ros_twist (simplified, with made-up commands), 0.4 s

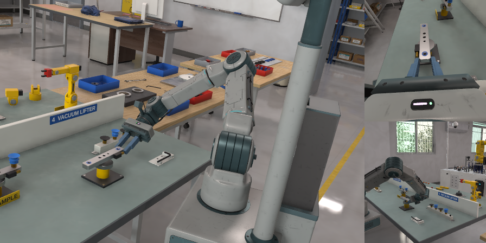R 463 -129 87, 22 83 -52, 97 -26 0, 30. Camera -64 1099 717, 24 -91 -35, -94 -30 14

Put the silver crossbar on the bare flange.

twist: {linear: {x: -0.004, y: -0.014, z: 0.000}, angular: {x: 0.00, y: 0.00, z: 0.00}}
gripper: {position: 0.020}
